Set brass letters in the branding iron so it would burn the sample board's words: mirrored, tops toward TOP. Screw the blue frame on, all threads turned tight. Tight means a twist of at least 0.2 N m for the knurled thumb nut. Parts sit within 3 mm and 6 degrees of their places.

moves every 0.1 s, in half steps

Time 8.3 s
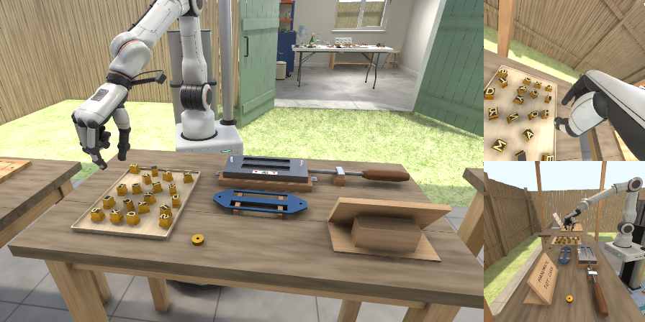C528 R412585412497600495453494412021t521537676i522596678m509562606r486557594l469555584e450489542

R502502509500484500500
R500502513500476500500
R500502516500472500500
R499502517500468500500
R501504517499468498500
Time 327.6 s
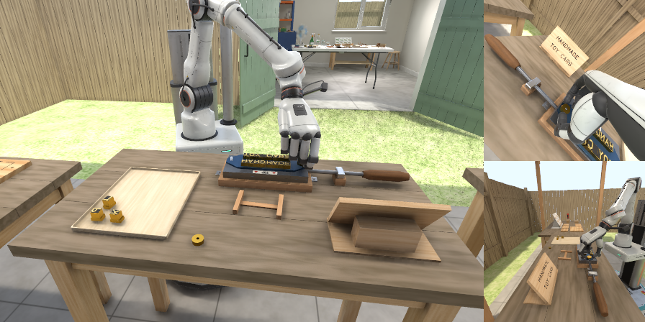C528 R544600428500600498519498402014t524542654i525592656m509562605r486558594l469555584e467492527

hold
R498498501499500498500t500504500i501495500
R497498503499506498500t500498500i501495500
R497498503502526499500t501504498i501494497m500500499r500500499l501500499
R496500501502552499500t501513494i502486493m500500496r500500496l501501497
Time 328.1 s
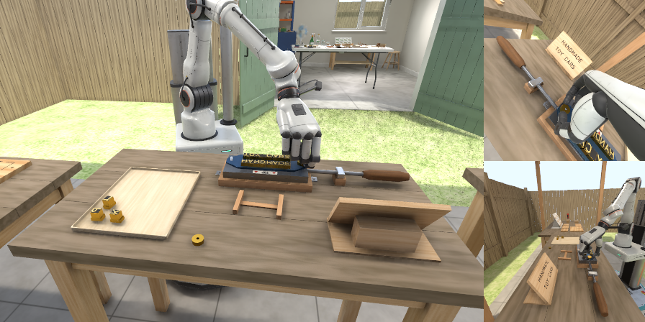C528 R544600428501600498519498402009t524544654i525587657m509562605r486558593l469555584e466492528

R496500501500572500500t503521490i504479487m500500495l501501496
R496498501498578501500t503521490i504479488m500500495r500500496l501501496
R494498502500582503500t505523490i504477488m500500495r500500496l501501496
R493500504501582502500m500500496r500501496
R492500506501564502500t509523489m500500496r500501496l500501497
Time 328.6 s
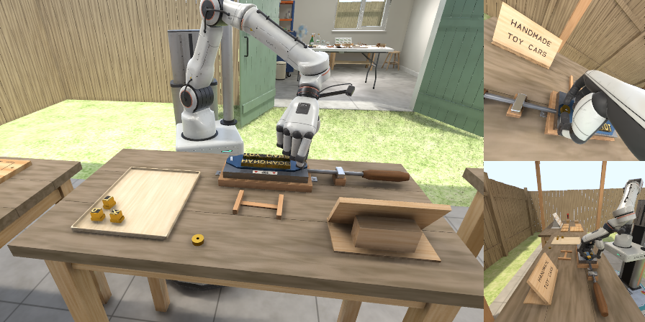C528 R545600427500600497451498413008t518546654i525587657m509562597r486558587l470557578e480497520

R492500506501534502500m500500496r500501496l500501497
R492502506501512502500
Rt511523488m500500496r500501496l500501497
hold
Rt506512495i501488494m500500499r500500499l500500499
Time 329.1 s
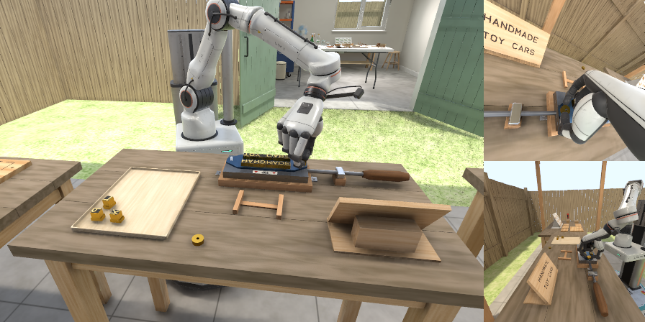C528 R545599427499600497440497420007t518546654i527586657m509562592r486559582l469559574e484499518

R492502506500500500500t499500500i500499500m500500502r500499502l500499502
R492502506500498500500t500499500i500501500
R492502506500496500500t500498500i500502500
R495500504500478500500t500497500i500503500
R497500503500448500500t500497500i500503500
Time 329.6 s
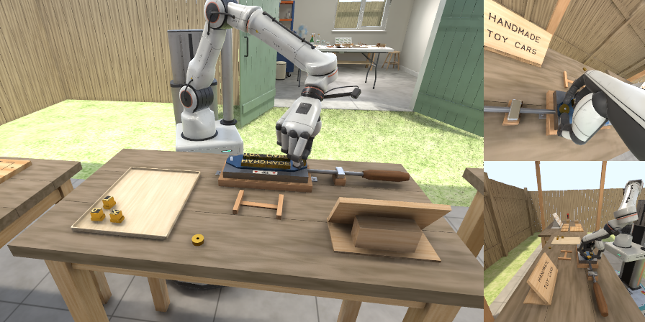C528 R544600428498600497446497416011t518543654i526589657m509562593r486558584l469558576e482498519

R497498503502428499500t500496500i500503500
R497498503502422499500t500498500i500503500
R498498501499422498500
R498498501499428498500
R498498501500440497500t506506500i498500500m500500512r500499510l501498509
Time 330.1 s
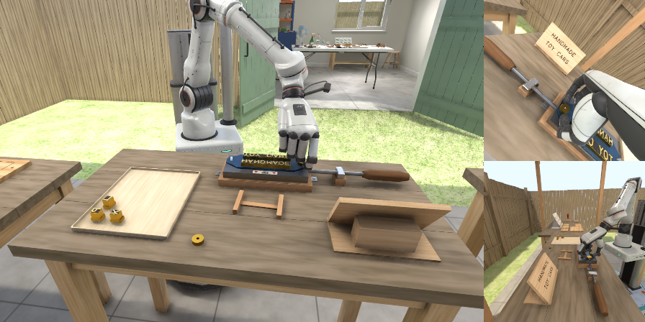C528 R544600428499600498512498401016t518540654i526593657m509562593r486558584l469558576e468492527

R497498500499466496500t506507501
R497496500t505506500
R498496501499502498500t502498500
R500498500500512500500t502506496i501491496m500500498r500500498l501500498
R500500500500536500500t503515492i503483492m500499495r500500496l501500496
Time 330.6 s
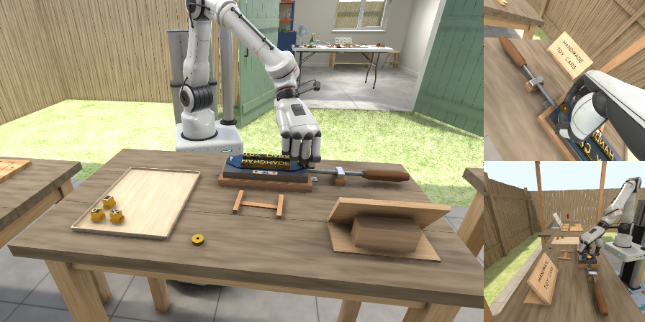C528 R544600428501600498523498403010t524545654i525591656m509562605r486557593l470556584e466491528

R497498500500562500500t503522490i504478489r500500496
R497498500500576500500i503481491m500500495r500500496l501501496
R496498501500580500500t505522490i504480490m500500495r500500496l501501496
R496498501500580503500i504481491r500500496
R497500503501578502500m500500496r500501496l500501497
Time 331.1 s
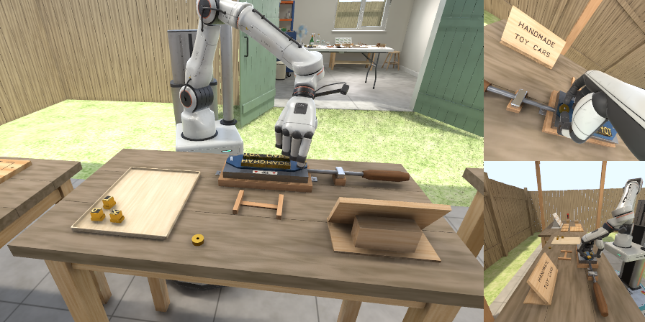C528 R544600428500600497459497409006t519547654i527587655m509561597r486557586l470557578e478496522

R497500503501554502500t509522489m500500496r499501496l500501497
R495502504
Rt513522489i501481490m500501496r499501497l500501497
hold
Rt511518492i501484492
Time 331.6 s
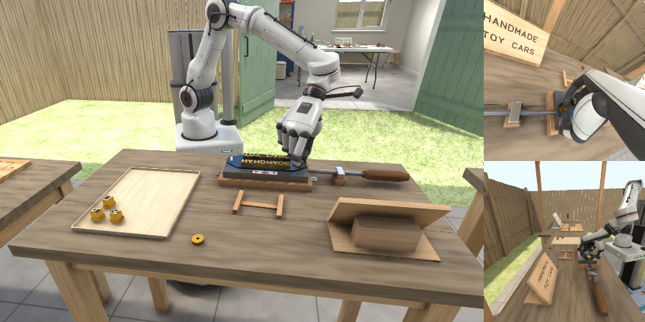C528 R544599427499600497440497420007t516547654i528588656m509562591r486558581l469558574e484499518

R494502505500502500500t504507497i500494497m500500501r500500501l500500501
R493502504500500500500t500499500i501500500m500499502
R494502502500498500500i500501500r500499501
R495502504500494500500t500498500i500503500
R498500501500466500500t500497500
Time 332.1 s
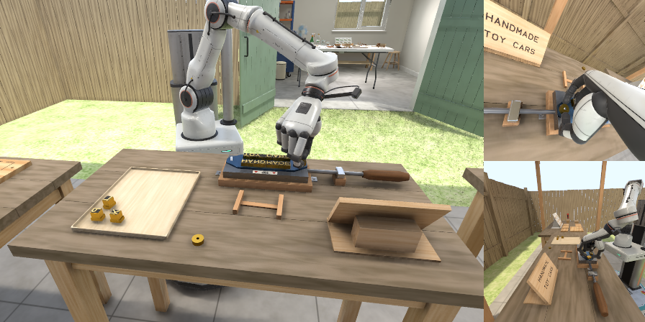C528 R544600428499600497442497418008t516545654i528589656m509561592r486557582l469558575e483499519

R499500498500436500500i500503500
R497496500502422499500i500501500
R498496501502422499500
R500496503499424498500
R500498503497428497500t507501501i498500501m500500508r500499506l501498506
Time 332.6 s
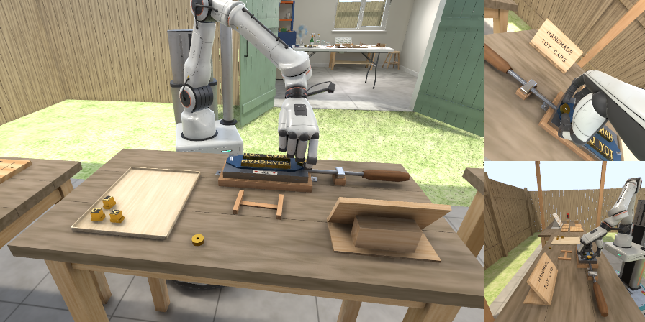C528 R544600428499600498505498400012t516543654i528591656m509561592r486557582l469558575e469492526

R498496501499450496500t508505501i497496501m499501513r500500511l501497510
hold
R497498500499500498500t503500500i499495500
R498498501499506498500t501503498i500496498m500500501
R498500501500522500500t502512494i502488494m500500497r500501497l501501497
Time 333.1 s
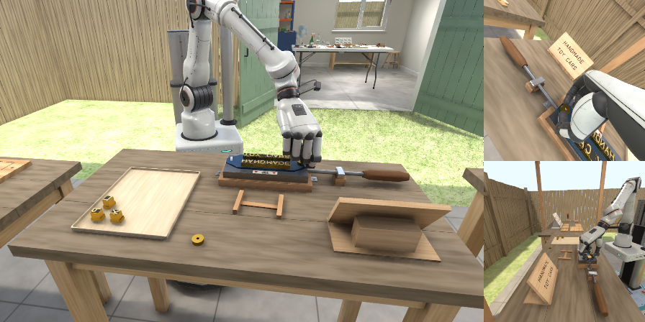C528 R545600428501600497525497403009t524545655i525588657m509562605r486557593l470555585e466491528

R496500501500550500500t503521490i504481489m500500495r500500496
R496498501500570500500r500500496l501501496
R494496500500578500500t504521490i503479489m500500495r500500496l501501496
R494496500500580500500t506521490m501500496r500500496
R491498502501582502500m501500496r500501496l500501497
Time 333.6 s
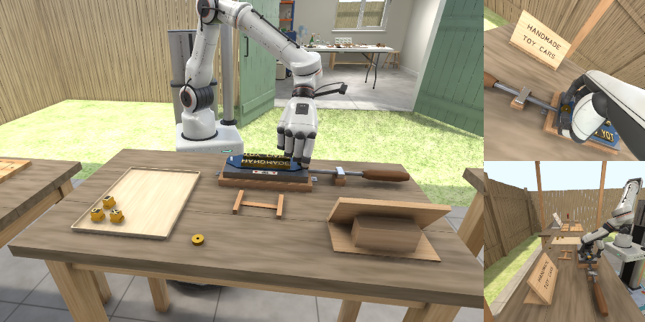C528 R545600427500600497466497406007t518547654i527587657m509562598r486557587l470557579e477495522

R488498505501568502500i502480488m500500496r500501496l500500497
R485498507501538502500m500500496r500501496l500501497
Rm500500496r500501496l500501497
Rm500500496r499501497l500501497
hold
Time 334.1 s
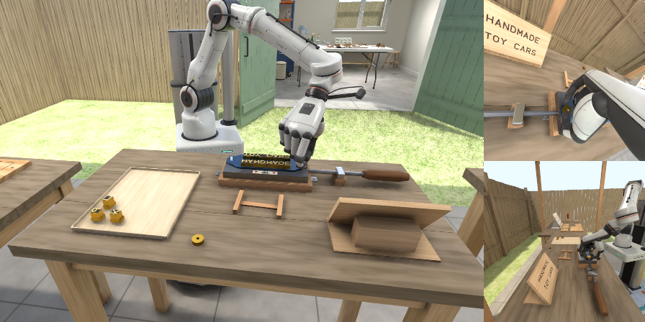C528 R546600427499600497440497420005t517547654i528586657m509562592r486559582l469558574e485500518

Rt505512495i500489494m500501499r500500499l500500499
Rt501501500i500499500m500500502r501500501l500500501
Rt500499500i500501500
Rt500498500i500502500
R490500506t499498499i500502499
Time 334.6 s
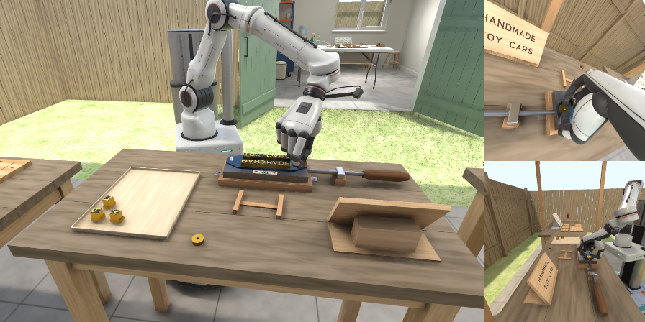C528 R544599428499600498439497421009t517545654i528588657m509562592r487559582l469559574e484499518

Rt499498499i500502499
Rt502493500i499507500m500499505r499499503l500499502
Rt505492501i498508500m500500508r500497505l500500504
Rt506496501i497505500m500500509r499499508l501498507
Ri497501500m500500507l501499504
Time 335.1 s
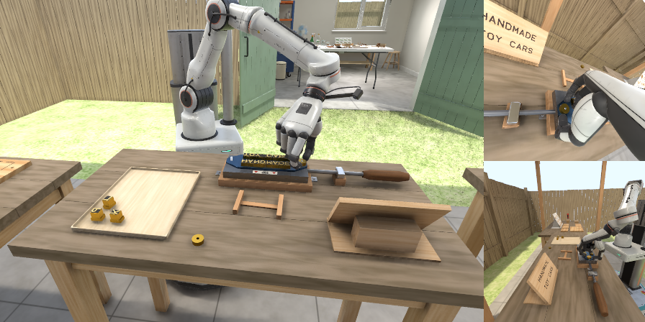C528 R544600428499600498439497421020t522538655i526596656m509562601r486557589l469557580e484499518

R498492501t502501500m500500505r499501505l500499503
R498480501i499499500r500500503l500500502
R489468493500496500500t500498500i499502500r500500503l500500502
R472460476500488500500t500498500m500500501l501500502
R450462456500478500500l501499502
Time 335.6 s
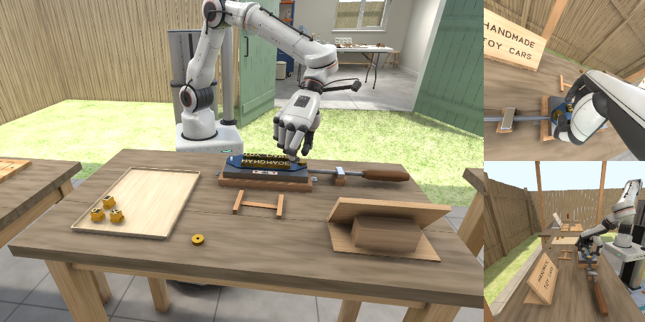C528 R540593424499600498444497417021t523537655i524597657m509562605r486557593l469557583e481498519

R429476440500468500500r500500501
R418490427499462498500
R410496421499460498500
R409496420499460498500
R409496420497460500500
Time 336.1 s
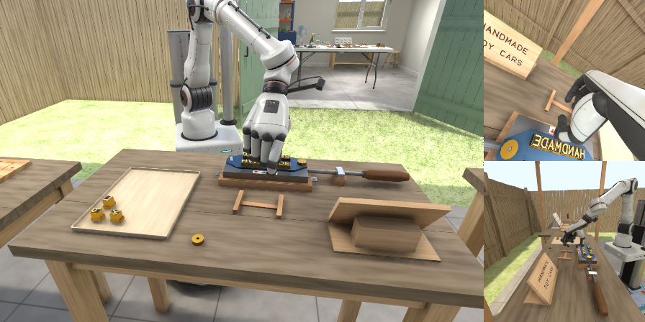C528 R518591404499600499477499403022t523536654i524597657m509562605r486557594l470556584e468494520

R412498423497462500500
R417498426496464498500
R421496428496466498500
R429496437496468498500
R434498443497472500500
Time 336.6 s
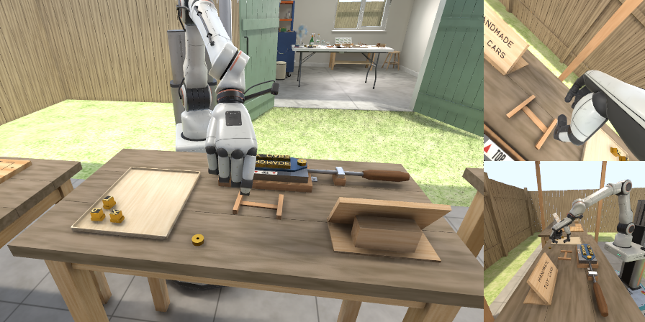C528 R498591385500600498510498400022t523536654i524597657m509562605r486557594l470556584e461495513

R435498445497472500500
R437500443497472500500
R438498445497474497500
R438502445499474498500
R437510443499472498500
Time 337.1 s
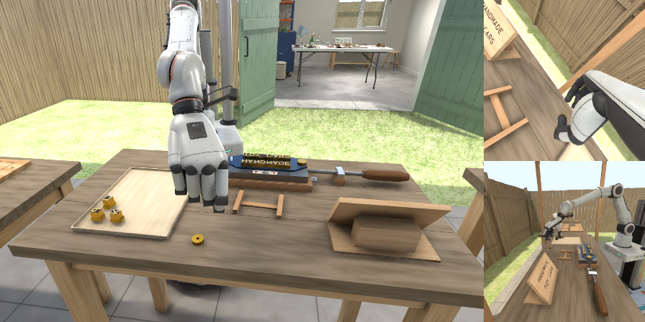C528 R481592369500600498535498406022t523536654i524597657m509562605r486557594l470556584e455500501

R444524448499474498500
R459534464499482498500
R477540482499490498500
R492544494
R497538500
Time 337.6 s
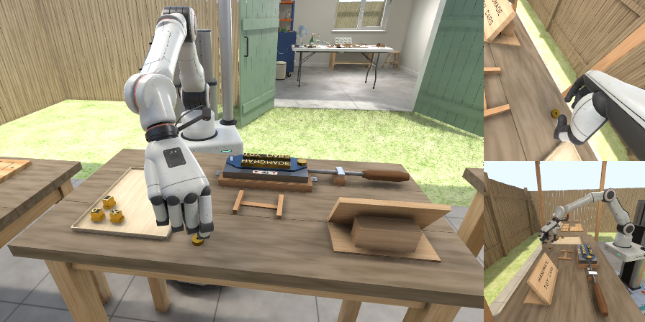C528 R474602362502600499546498411022t523536654i524597657m509562605r486557594l470556584e451507489

R500528503
R500516503
hold
hold
hold
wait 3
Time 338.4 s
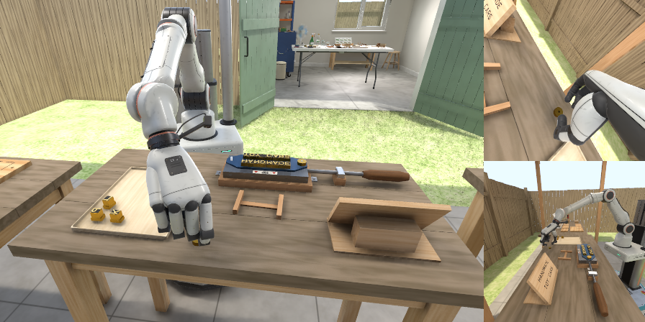C528 R474606362502600498546498411022t523536654i524597657m509562605r486557594l470556584e451508488

R498510501498500501500
R497520503
R497528503
R498526501
R500524503
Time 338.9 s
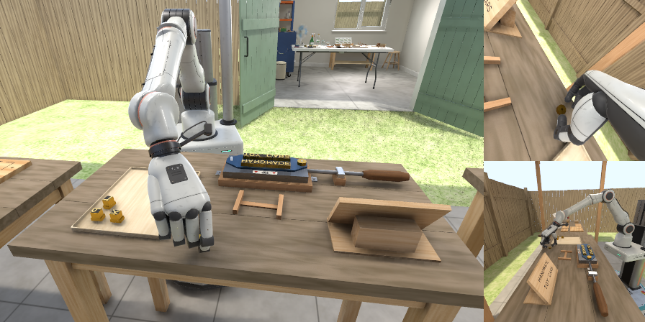C528 R473611362501600498546498411022t523536654i524597657m509562605r486557594l470556584e451509487

R498518501
hold
Rt501500500
Rt501503500i500497500
Rt501505500i500495500
hold
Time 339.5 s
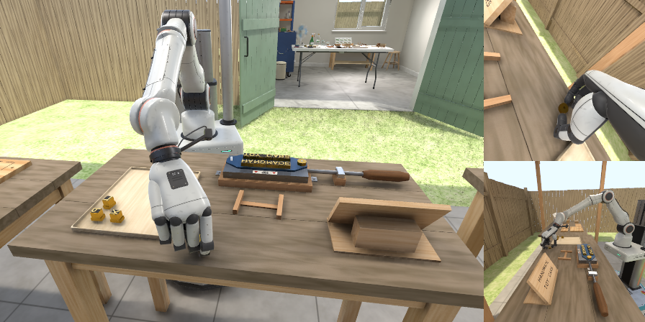C528 R473613362501600497546497411017t524540654i524594656m509562605r486557594l470556584e451510486

Ri500495500
Ri500495500
Rt500501500
Rt500502500i501496500
Rt500503500i500496500
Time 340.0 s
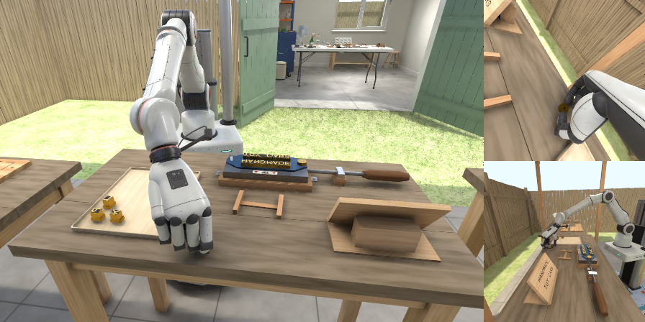C528 R473613362501600497546497411011t524542654i525588656m509561605r486557594l470556584e451510486

Rt500504500i500496500
Rt500501500i500499500
Rt500502499i500498499m500500497r500500497l500500498
R500502503t501504498i501496498m500499495r500500496l501500496
R500500503r500500496l501501496
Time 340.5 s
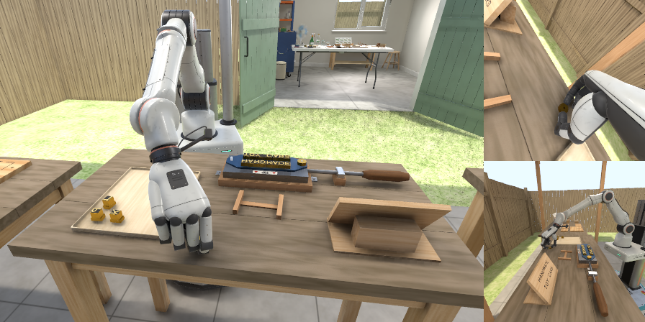C528 R473613362501600497546497411009t524543654i525587656m509561602r486557591l470556581e451510486

R500496503t501505499i501495499m500500495r500500496l501501496
R500490503m500500495r500500496l501501497
R501482502r500500496l501501497
R501478502t500505498i500494498m500500496r500501496l500501497
R498474501m500500496r500501496l500501497
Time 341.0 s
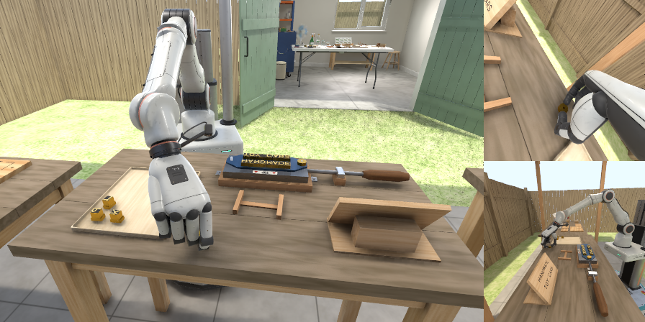C528 R474610362501600498546497411009t524544654i525586657m509561595r486557585l470558576e451509487

R498466501
R500446506m500501496r500501496l500501497
R503432516
R507430536500498500500
R513440557m500502498r499502498l500501499
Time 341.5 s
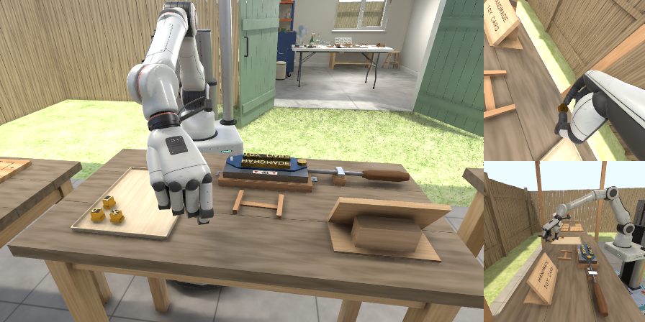C528 R475595367501600497547497412009t524544654i525586657m509562590r486558581l469559573e451504494

R519460575500498500500
R521476587
R521490594503496500500
R523496596503494500500
R523502596
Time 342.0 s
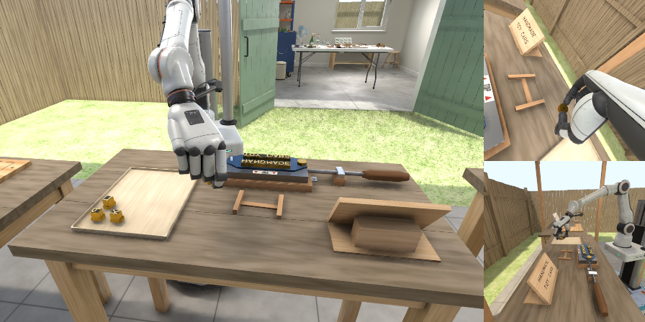C528 R480591391501600496549496413010t524544654i525586657m509564589r486560580l469560572e452493515

R523500596503496500500
R523500596
R523500596503496500500
R523502596
R522502591503496500500
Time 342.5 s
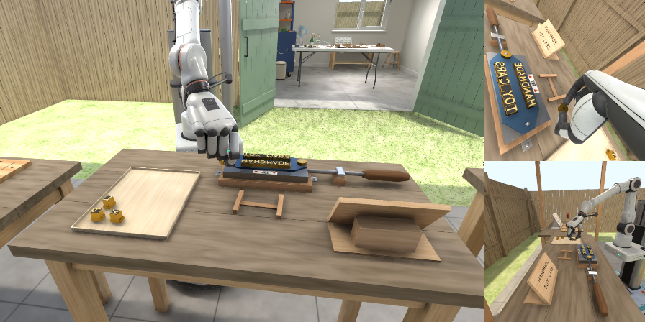C528 R487591416501600496551496414010t524544654i525586657m509564589r486560580l469560572e451489538

R519502585
R519504578504496499500
R515508568
R511512553
R507516530502498499500
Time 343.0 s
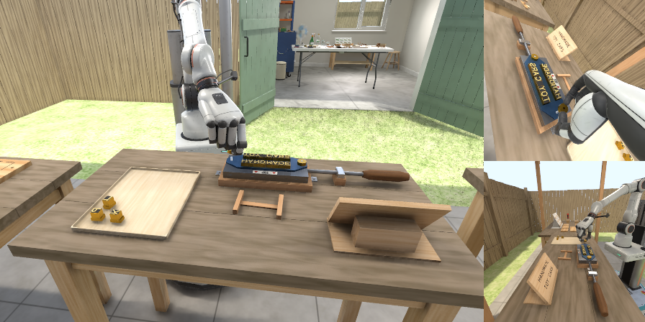C528 R491593434501600497553497415010t524544654i525586657m509564589r486560580l469560572e448489555

R502516509
R500510500
hold
hold
hold
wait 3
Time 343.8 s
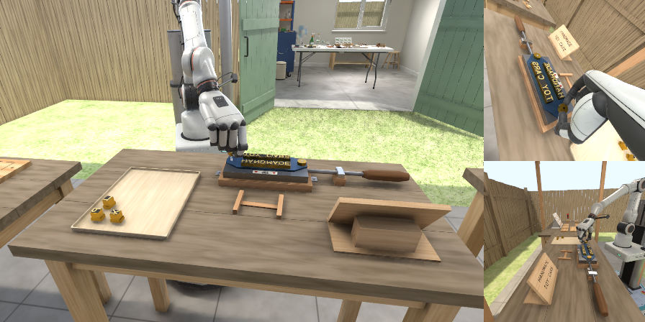C528 R491595435501600497553497416010t524544654i525586657m509564589r486560580l469560572e448489554

R496502495
R494504492
R496504495
R499502498
R500504500
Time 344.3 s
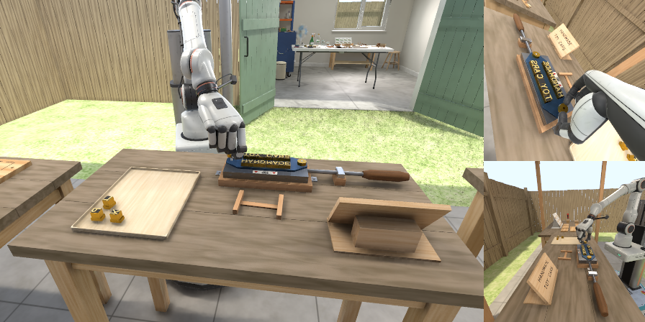C528 R491596434501600497553497416010t524544654i525586657m509564589r486560580l469560572e449489553

R498504501500502500500
R498506501
R498506501
R500506500
R500504500
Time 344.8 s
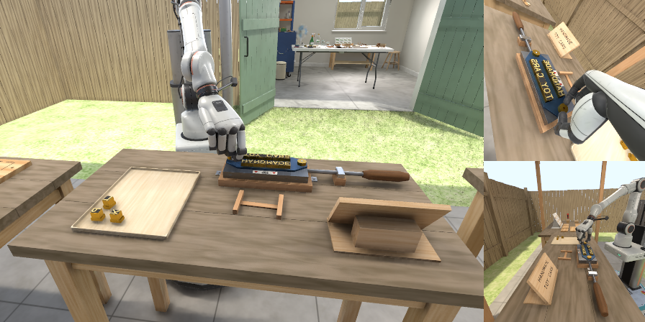C528 R491598434501600497553497415010t524544654i525586657m509564589r486560580l469560572e449489552

hold
R498500501
hold
hold
R498500504500504500500t501506499i501494497r500501500
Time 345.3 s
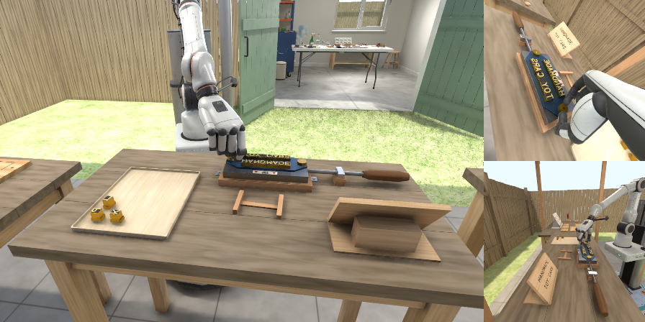C528 R491598434501600497552497415010t524544654i525586657m509564589r486560580l469560572e449489552

R500502506500508500500t502509498i502491496
R498502504500516500500t502509497i502491495
R498502504501524502500t502509497i502490495
R498502504500528500500
R498502504500528500500
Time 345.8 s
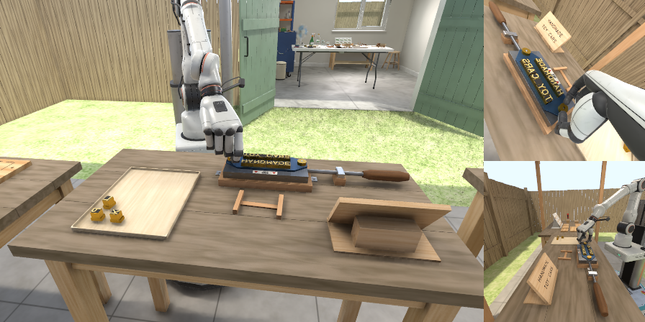C528 R490599434501600498535497406009t524545654i525586656m509564589r486560580l469560572e448489554

R498502504500526500500r500501499
R498504504500526500500
R498504504498530501500
R500502503500532503500
R500502503501532502500
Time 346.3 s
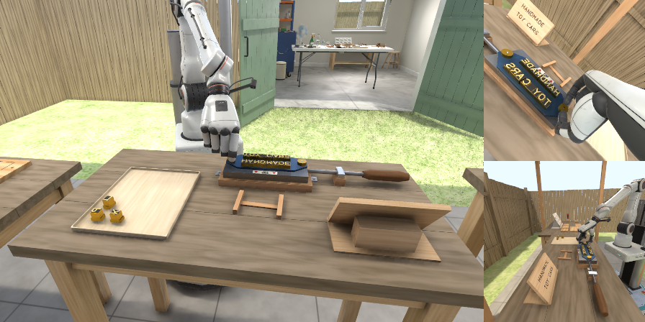C528 R490599434500600498508498400009t524545654i525586656m509564589r486561579l469560572e446489555

R500502503500530500500
R500502503498530501500
R500502503500542503500
R500502503501558502500
R500502503500572500500
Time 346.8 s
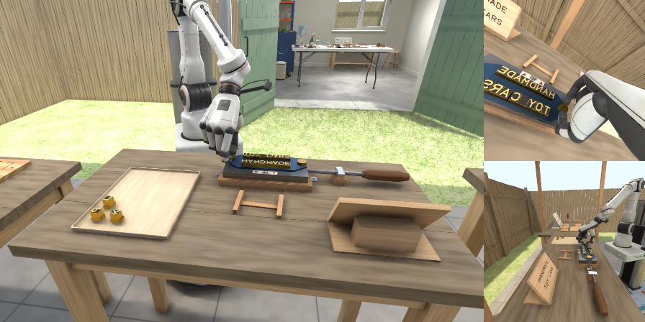C528 R490599435500600498467498406009t525545655i525586656m509564589r486561579l469560572e447489550

R501502502500582503500
R501502502500578503500t501506498i501493497
R500500500501546502500t500502499i500498499
R499498498501512502500t501500500i500501500
R499498498501496502500t501499500i500502500
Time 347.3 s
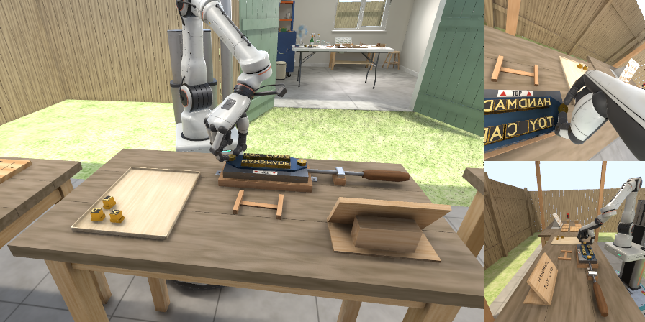C528 R490599435498600497431497428011t524543655i525587656m509564589r486561579l469560572e455489538

R500498500501488502500t501499500i500503500
R497498500501466502500t501498500i500503500
R497500500500440500500t500497500i500503500
R497498500500426497500
R497498500499430498500
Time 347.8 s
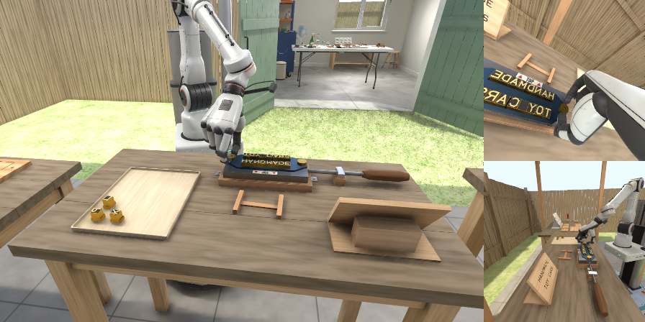C528 R490599435499600498470498405016t525540655i525591656m509564589r486561579l469560572e448489547

R497496500497456500500t500501500i500501500m500498507r500499502l500500503
Rm500497510r500497509l501497507
Ri499501500m500497511r500498506l502495507
Rm500500509r500496506l501497507
Rm499501506r500497505l500500504
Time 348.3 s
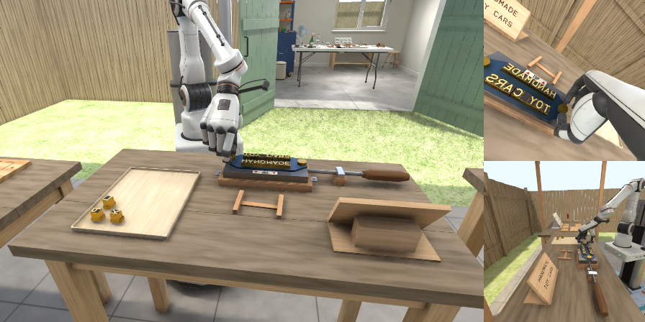C528 R490598435499600497482497402014t525541655i524592656m509561602r486557588l470556581e446489551

Rm499501504l500501504
R498500501r500500503l500500503
R498502501r500501502
Rm500501501r500501502l501499501
hold
Rr500501502
